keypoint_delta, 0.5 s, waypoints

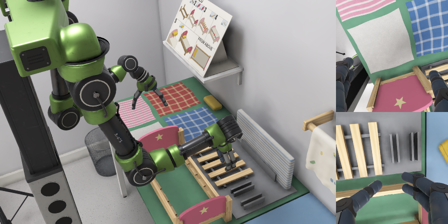R 141 1121 1098, 13 99 -5, 41 -10 -91, 34, tips 0 -26 145, 12 25 146, -12 25 146. L -171 1058 1440, 0 100 0, 100 0 -1, 126, tips 0 75 145, 12 -74 147, -12 -74 147. Base. Camera 1292, -5 61 79, 100 8 0

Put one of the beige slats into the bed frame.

R554531570479503490481500481t500500500i500500500m500500500 L500502499500501501500501501 B500500500
